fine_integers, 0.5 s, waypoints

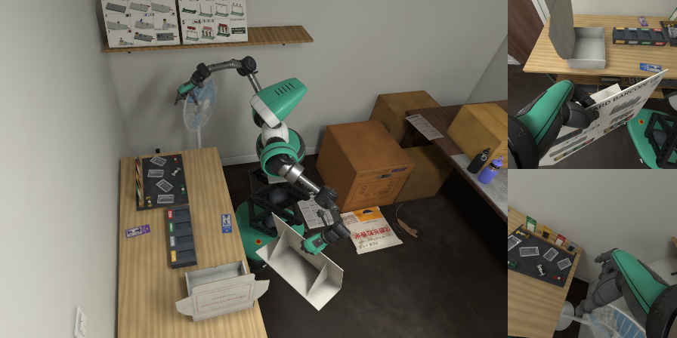R 530 -171 438, 0 0 -100, 100 0 0, 72, tips 15 -12 123, 15 105 124, 6 44 75, -10 40 68, -21 38 62. L -16 624 227, 4 -56 -83, -83 -47 28, 0, tips 15 -40 124, 20 -53 126, 4 -52 125, -13 -49 121, -27 -49 109. Base. Camera 405 1432 1553, -13 -69 -71, -99 11 7
53017,-17097,43765,-22209,-22216,3,7208,1511,-1231,12298,1547,10550,12380,638,4403,7457,-961,3979,6850,-2116,3806,6190,-1616,62396,22741,23035,-12230,4164,0,1490,-4028,12371,1959,-5291,12569,421,-5194,12474,-1282,-4930,12097,-2748,-4888,10873,0,0,0

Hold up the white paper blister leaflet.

53059,-17121,43738,-22204,-22216,0,7249,1492,-1200,12307,1538,10565,12395,641,4400,7443,-993,4006,6663,-2066,3945,5914,-1613,62407,22813,23020,-12224,4135,0,1890,-6929,10949,1974,-3418,11732,449,-4818,12287,-1193,-4538,11974,-2784,-4963,10917,2133,6301,909
